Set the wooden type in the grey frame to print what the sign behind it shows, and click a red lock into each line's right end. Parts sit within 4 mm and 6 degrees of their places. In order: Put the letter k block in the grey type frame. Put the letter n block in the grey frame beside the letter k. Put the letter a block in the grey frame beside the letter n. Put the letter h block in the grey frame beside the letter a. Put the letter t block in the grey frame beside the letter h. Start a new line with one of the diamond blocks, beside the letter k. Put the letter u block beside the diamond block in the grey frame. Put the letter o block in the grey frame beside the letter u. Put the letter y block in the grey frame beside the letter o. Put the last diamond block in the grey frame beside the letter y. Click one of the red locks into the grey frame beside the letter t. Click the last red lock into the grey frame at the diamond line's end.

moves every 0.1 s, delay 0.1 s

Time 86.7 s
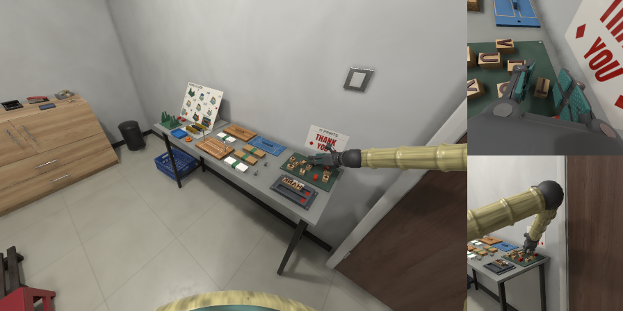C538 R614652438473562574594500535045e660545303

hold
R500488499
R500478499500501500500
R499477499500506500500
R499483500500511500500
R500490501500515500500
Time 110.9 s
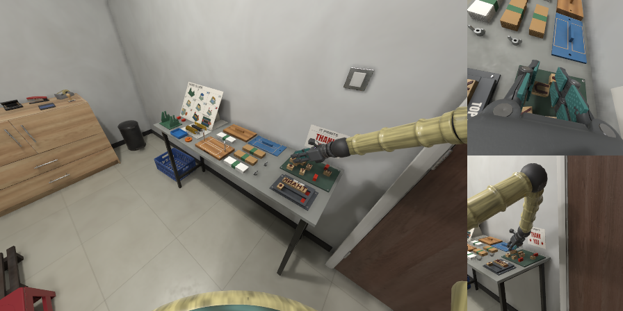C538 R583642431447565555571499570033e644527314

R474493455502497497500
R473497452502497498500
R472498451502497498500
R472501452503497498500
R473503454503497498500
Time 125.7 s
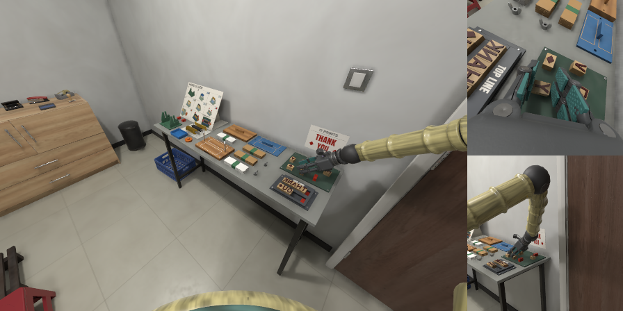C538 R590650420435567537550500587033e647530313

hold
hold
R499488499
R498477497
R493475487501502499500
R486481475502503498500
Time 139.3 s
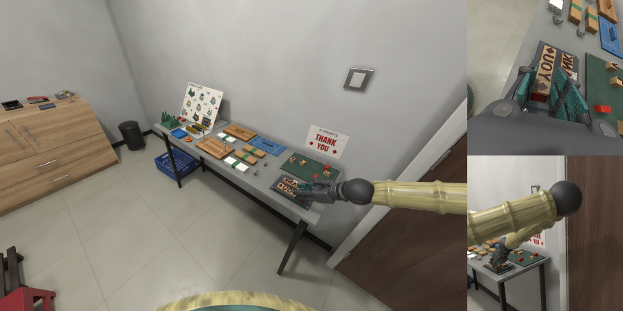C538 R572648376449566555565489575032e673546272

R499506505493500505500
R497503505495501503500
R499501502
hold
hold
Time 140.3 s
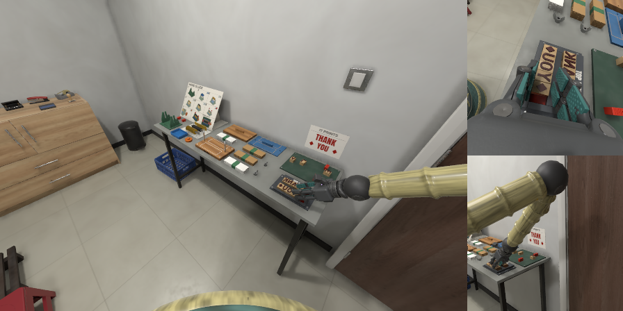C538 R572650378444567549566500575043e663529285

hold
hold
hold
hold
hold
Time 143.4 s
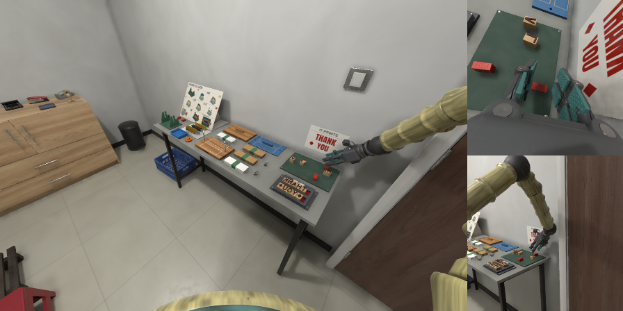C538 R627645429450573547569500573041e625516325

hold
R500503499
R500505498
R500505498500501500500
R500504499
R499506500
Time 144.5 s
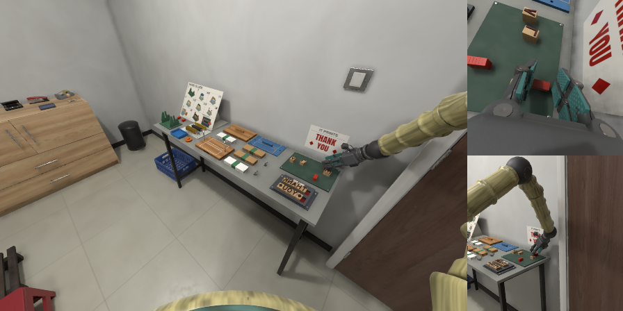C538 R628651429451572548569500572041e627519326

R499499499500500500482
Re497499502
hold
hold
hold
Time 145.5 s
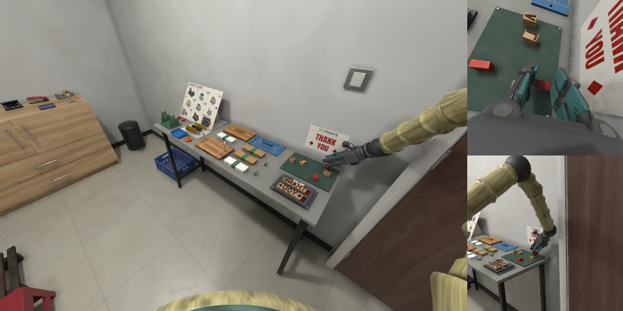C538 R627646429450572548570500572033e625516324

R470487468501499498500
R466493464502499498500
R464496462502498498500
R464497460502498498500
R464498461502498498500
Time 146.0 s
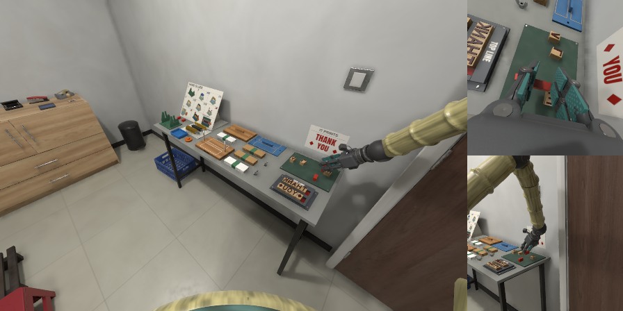C538 R612640412452572550568495573033e629503310

R464500461502498499500
R465502462502498499500
R466503463502498498500
R470504467
R475505474501499499500
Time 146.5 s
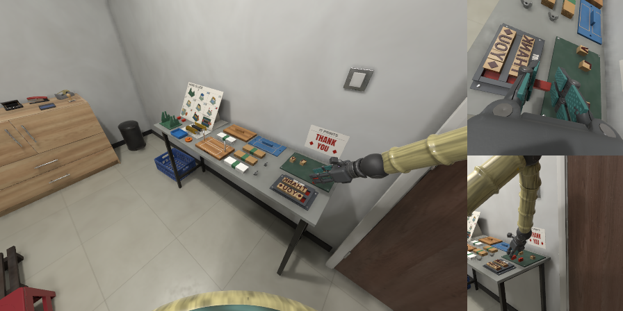C538 R593640391454572552566489574033e644504291

R483506483
R490506490
R495506495
R498505499
R500503500
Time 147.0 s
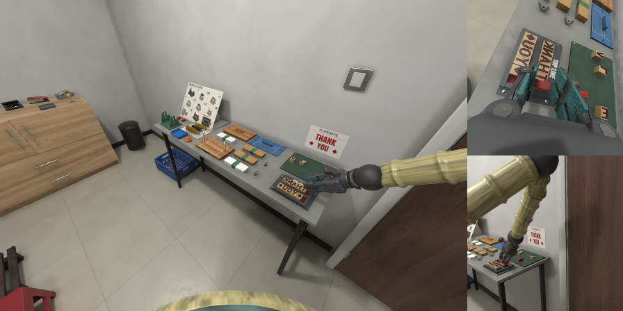C538 R585643382454572552565488575033e655514283

hold
hold
hold
R500504500
R500508500500499500500
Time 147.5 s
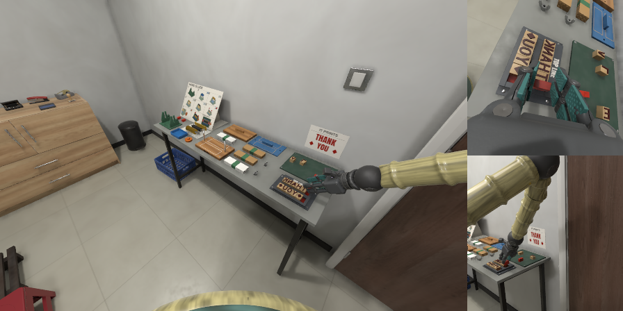C538 R585644383454572552565488575033e656515283

R499507501
R497504503
R497503501
R499504499
R499503498
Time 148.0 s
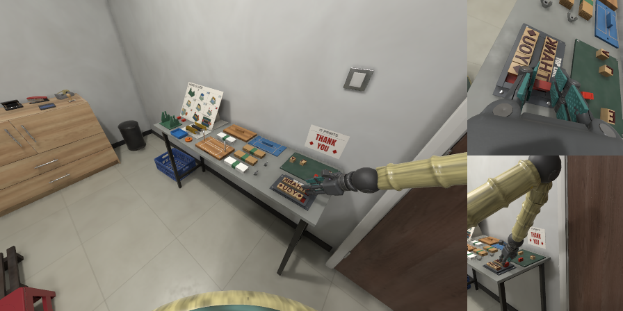C538 R584648383454572552564488575033e658518285

R498502498499500501500
R499503500496500503500
R501505502493500505500
R501506502494500505500
R501505502496500503500e480488520
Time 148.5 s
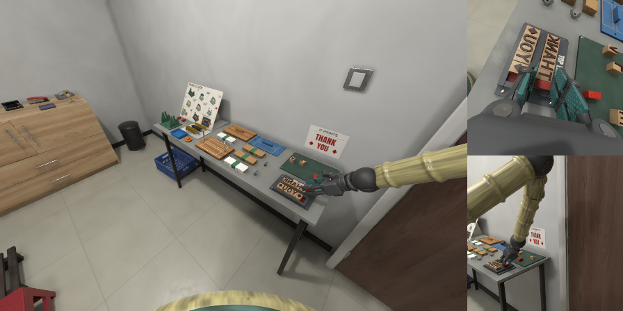C538 R585650383449573546565496576033e651513291

R501503500498500502500e490495511
Re497499504
hold
hold
R500505500
R500508500
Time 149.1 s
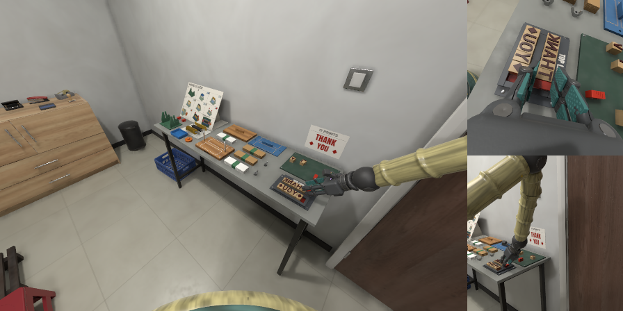C538 R585651384447572545565500576033e645510297

R499510500
R500511500
hold
hold
R500507500
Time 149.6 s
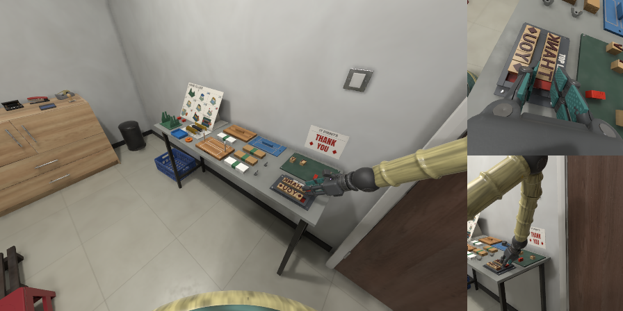C538 R586651384447572545565500576033e646511297

R500504500
R500501500
R500498499
hold
hold
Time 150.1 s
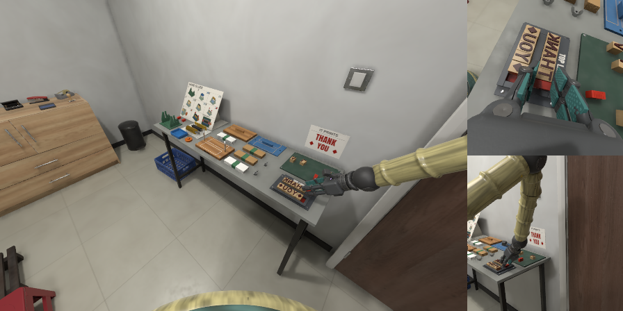C538 R585651383448572545565500576033e645509297

R500498499500500500510
R500498499500500500508
hold
hold
hold
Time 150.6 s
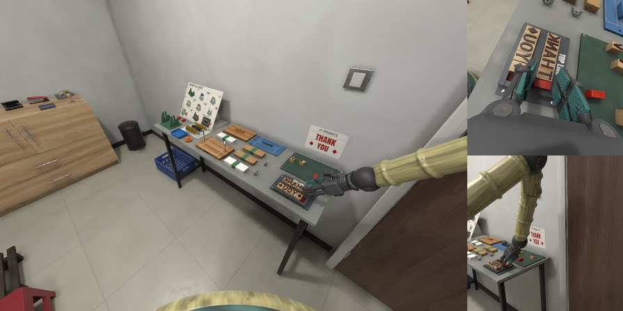C538 R585651383447572545565500576041e645509297

hold
hold
R499491500
R500482502500500500504
R506479509500499500500
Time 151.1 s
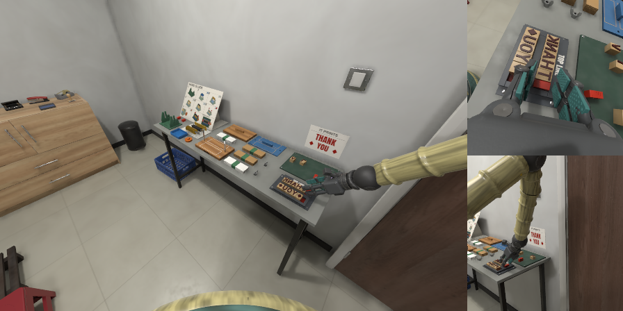C538 R585648383447572545565500576041e644508296

R513482518501498501500
R519488527502497502500
R524494531502496502500
R525498532502495503500
R523500532502495503500
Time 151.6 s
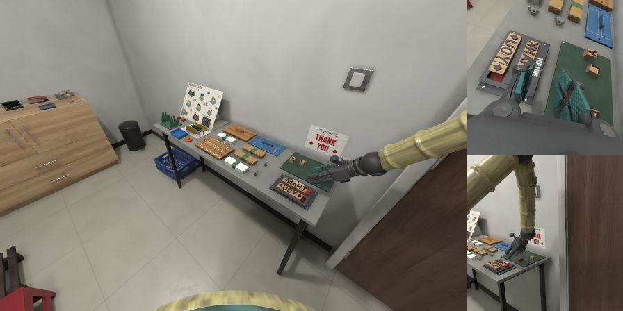C538 R595641396443570543561500580045e633500302

R520503528502497502500
R517505522502498501500e498514516
R511506514e499511512
R505505508e502509507
R501505503500500500500
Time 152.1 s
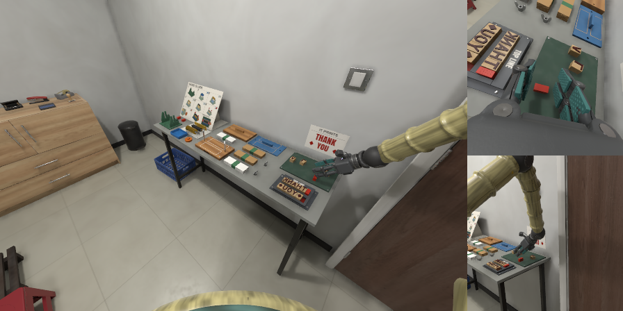C538 R604644408439567542556500583045e631507312

R500505500
hold
R499501500
hold
hold
R499503500
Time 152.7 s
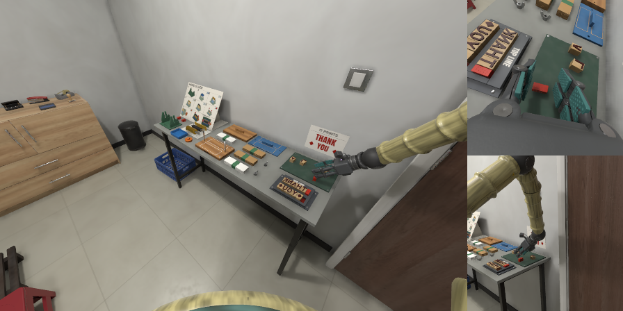C538 R604645408439567542556500583045e632509314

R499507500
R499511500500501500500
R499512500
R499508500
R499503500
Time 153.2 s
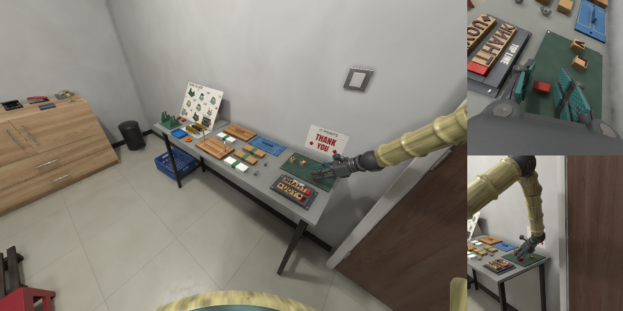C538 R604650409439567542557500582045e633513315

hold
R500500499501500500478
R500500500
hold
R499499500
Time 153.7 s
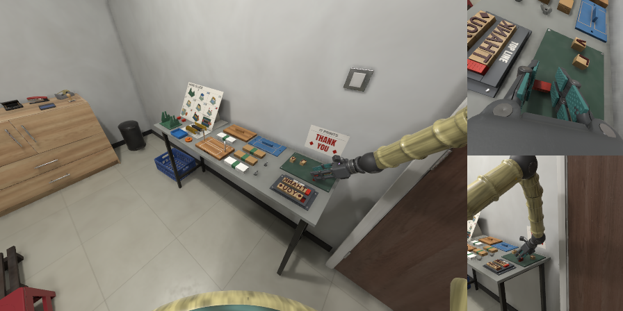C538 R604651409439566543557499582033e634514315

hold
hold
hold
R500488500
R498477498
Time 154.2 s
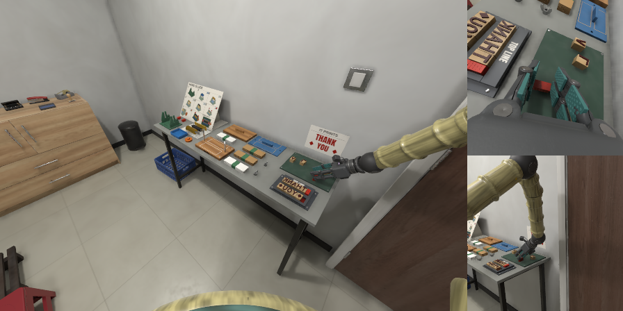C538 R604650408439566543557500582033e634514314

R490475488
R482481477501501499500
R478488469502503498500
R475493465503503498500
R472496463503503498500
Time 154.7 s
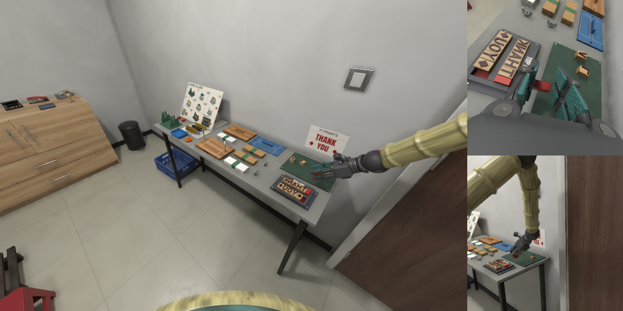C538 R596641398442567546560496580033e635504304

R472498463503503498500
R474500464503503498500
R476502467503503498500e540529460
R479504471e540540462
R481505475501501499500e541550462
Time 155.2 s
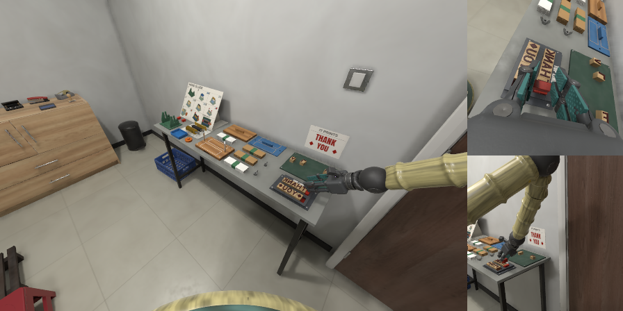C538 R582641379447566553564489576033e656513281

R486505482e531545472
R491506488e519533484
R495507494500500500500e509519494
R497506498e504510499
R499504499e502506500
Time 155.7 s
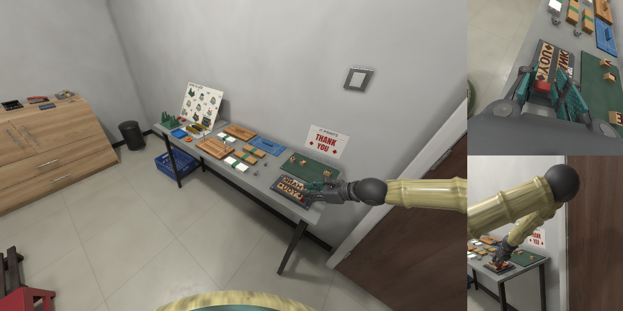C538 R577644372448566555565488575033e671534268

R500502500e501503500
Re500500501
hold
hold
hold
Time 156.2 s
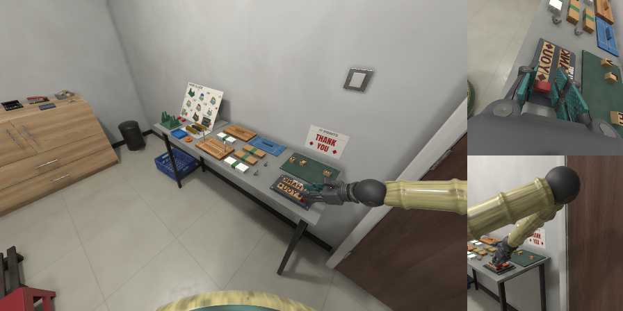C538 R577645372448566555565488575033e671536268

R498502500
R497504500500501499500
R497504501
R497502502
R498503502
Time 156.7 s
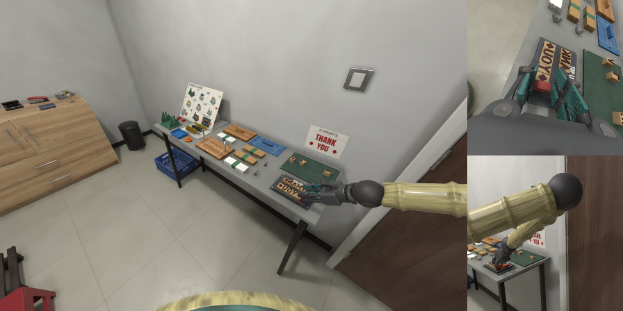C538 R576646372449566555565488575033e673540268

R498504500
R498503498
R498503497500500501500
R500504499496500504500
R502505502493500506500
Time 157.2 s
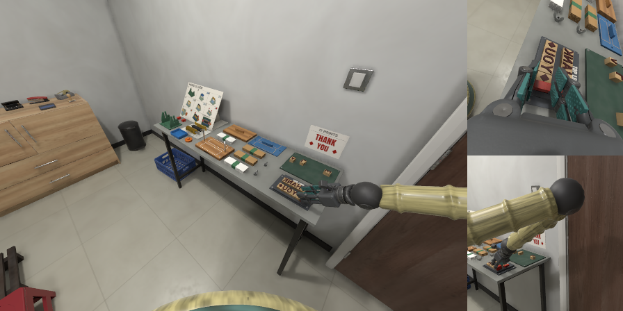C538 R575648372448566555565489575033e674544268

R502506504493500504500
R502508503495500501500
R502508502
hold
hold
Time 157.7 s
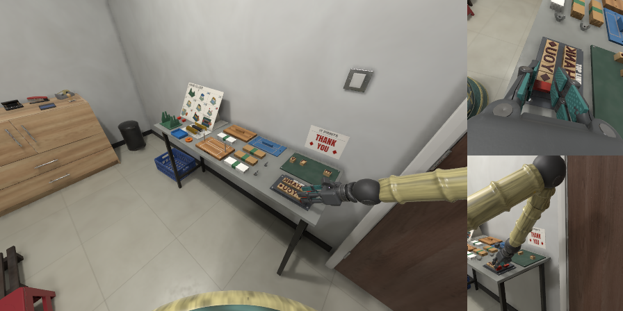C538 R576649373443566549565501576033e662524281

R501507501
hold
R500507500
R500508500
R500510500
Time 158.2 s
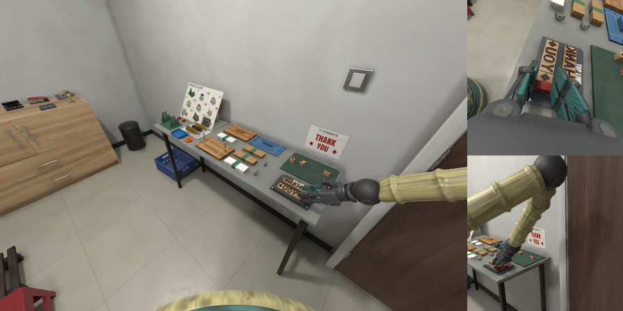C538 R576649373443566549566500576033e662524281

R500511500
R500511500
hold
hold
R499507500
R500503500
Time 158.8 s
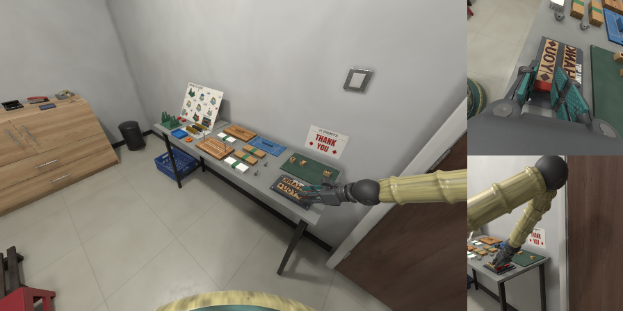C538 R577649373443566549566500575033e663525281

R499501500
R499498500
hold
hold
R500499500
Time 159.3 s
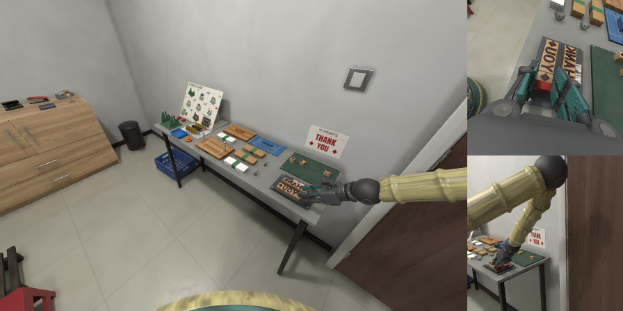C538 R576649373444567549566500575033e662524280

hold
hold
R499496500
R499493500
hold
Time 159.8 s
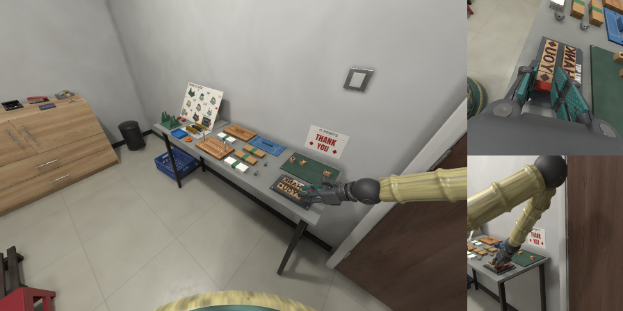C538 R576648373444567549566500575033e662523280

hold
R499503500
R500506500
R500507500
R499506500
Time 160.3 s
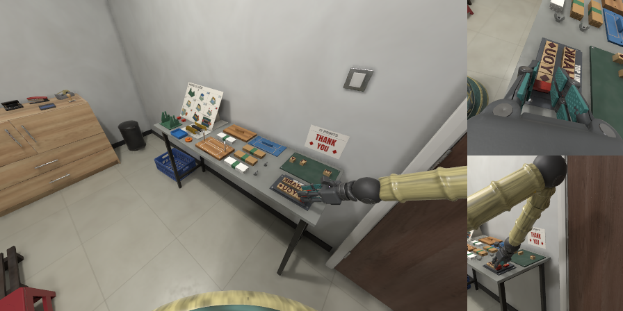C538 R576648373444567549566500575033e662523280

hold
R500502499
hold
hold
R499505500
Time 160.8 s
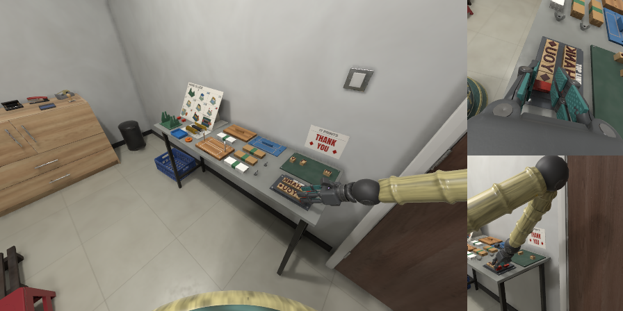C538 R576649373444566549566500575033e663526280

R500508500
R500511500
R500514500
R500516500
R499517500
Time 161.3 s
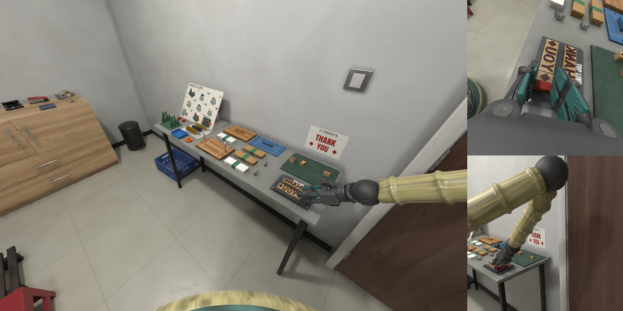C538 R576650374443566549566500575033e664526281

hold
hold
R499512499
hold
R499511499
R499508500
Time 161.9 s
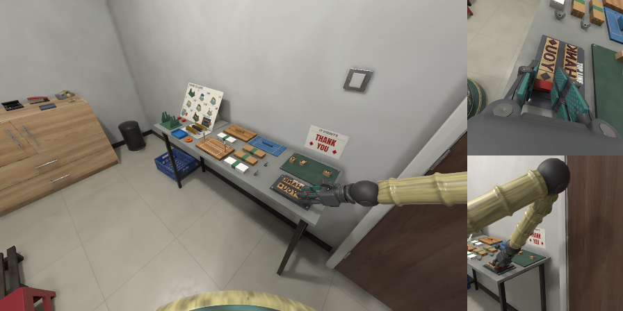C538 R576651374443566550566500575033e665529280

R499504500
R499501500
R499498500
hold
hold
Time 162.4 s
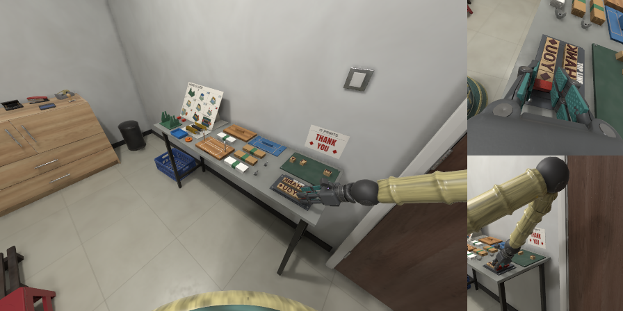C538 R576650373444567549566500575033e664527280

hold
hold
R500500500500500500510
R500500500500500500508
hold
hold
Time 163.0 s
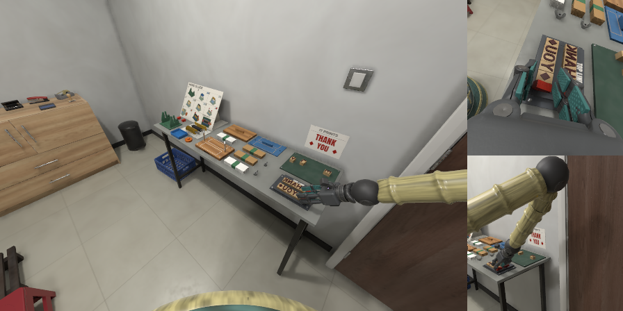C538 R576650373444567549566500575041e663526280

R499499500
R498493500
R498487501500500500472
R498490501
hold
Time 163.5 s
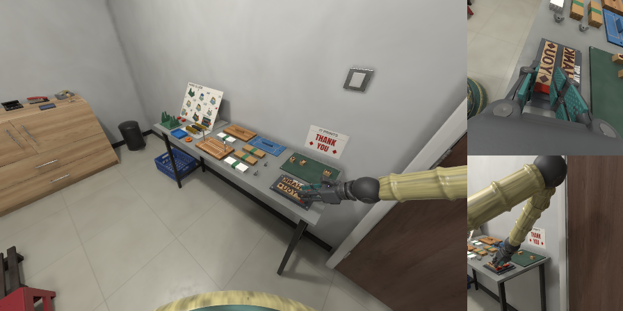C538 R576647374444567549566500575018e662523281

R500500500
R500501500
R499504500
R499507500
R501506501
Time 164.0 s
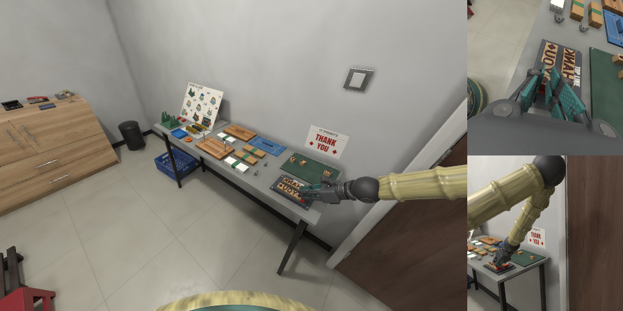C538 R575648373444567549566500575013e662522281

hold
R502503502
hold
hold
R501506502
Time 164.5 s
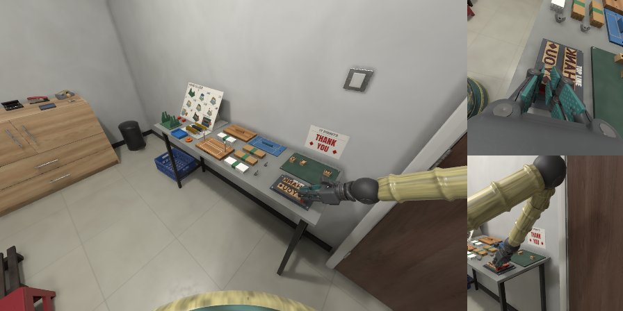C538 R575648373443566549566501576014e662523282

R501509503
R501512503
R501515503
R500517504
R500519504
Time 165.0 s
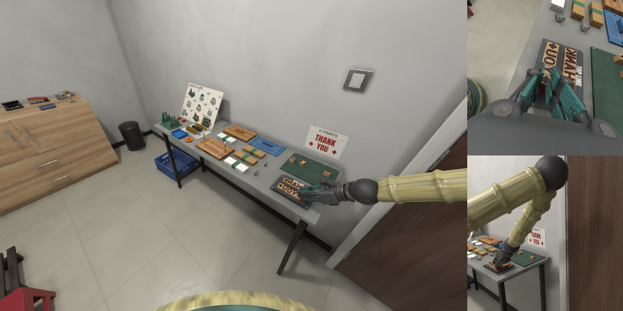C538 R575649374443566549566500576014e664526281

hold
hold
R501513503
R502506502
R502500502
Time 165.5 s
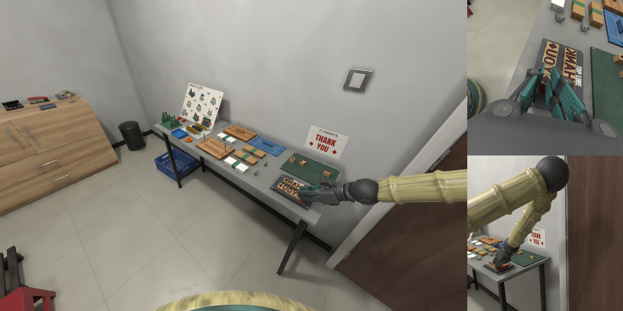C538 R575649374444566549566499575014e664527280

R502496502500500500527
R502496502
R501498501
hold
R499500500
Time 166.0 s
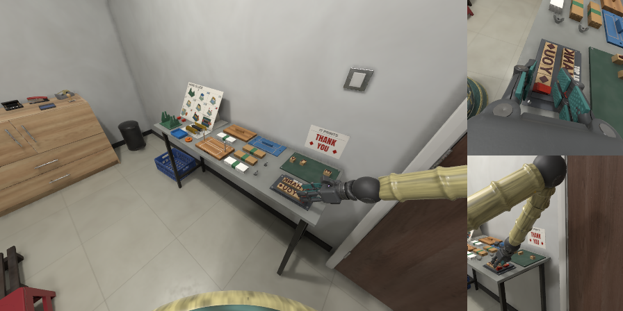C538 R576647374444566549566500575041e661522280

R500505499
R501509499
R501508499
hold
hold
